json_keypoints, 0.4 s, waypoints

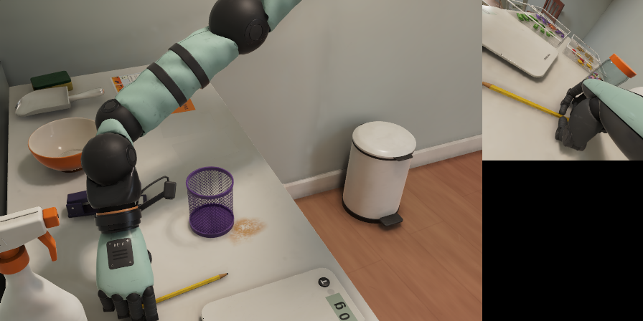R 322 -531 817, 0 0 -100, 100 -8 0, 0, tips 16 37 108, 21 54 109, 5 44 73, -11 40 64, -27 37 58. Base. Camera 785 -536 1430, -76 26 -60, 33 94 0
{"arm": {"points": [322.2, -531.0, 937.3, 312.2, -530.3, 817.3, 332.2, -531.8, 817.3], "thumb": [15.6, 37.3, 107.9], "index": [21.5, 53.6, 109.1], "middle": [5.0, 43.7, 72.6], "ring": [-11.3, 40.1, 64.2], "little": [-27.0, 37.5, 58.3]}, "base": [0.0, 0.0, 0.000]}

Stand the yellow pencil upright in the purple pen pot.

{"arm": {"points": [322.1, -530.6, 950.7, 312.1, -529.9, 830.7, 332.1, -531.4, 830.7], "thumb": [16.6, 41.1, 106.1], "index": [21.4, 50.3, 107.3], "middle": [5.0, 43.7, 68.7], "ring": [-11.4, 40.1, 59.8], "little": [-27.1, 37.5, 54.8]}, "base": [-0.1, 0.0, 0.000]}
